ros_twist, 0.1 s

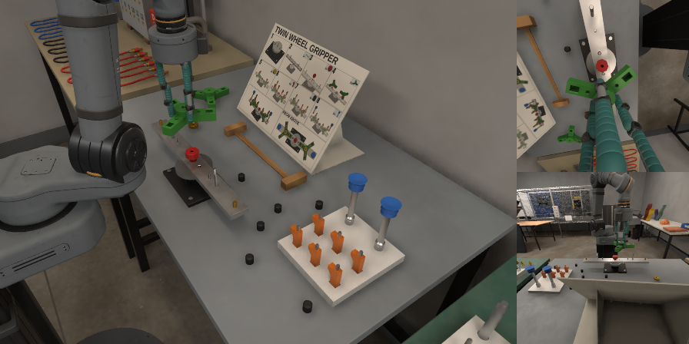R 420 109 1045, 1 1 -100, -85 -53 -2, 43. Base. Camera 106 -686 1523, 43 65 -63, 83 -56 0

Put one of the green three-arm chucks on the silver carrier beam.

twist: {linear: {x: -0.013, y: -0.259, z: 0.014}, angular: {x: 0.00, y: 0.00, z: 0.00}}
gripper: {position: 0.030}
cmd_vel: {linear: {x: 0.000, y: 0.000}, angular: {z: 0.00}}
